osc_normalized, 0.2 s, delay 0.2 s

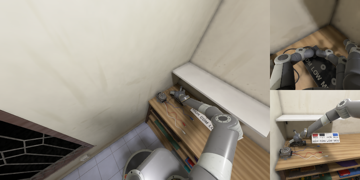R 799 442 64, 56 59 -58, 73 -69 0, 4, tips 0 -15 158, 30 95 176, 0 13 160, -30 96 176. Base. Camera -14 216 953, 38 49 -78, 79 -61 0

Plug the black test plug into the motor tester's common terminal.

[0.000, 0.003, -0.004, 0.000, 0.000, 0.000, 1.00, 0.000, -0.044, 0.031, 0.000, 0.018, -0.009, 0.000, 0.055, 0.052, 0.000, 0.016, -0.012, 0.000, 0.000, 0.000]
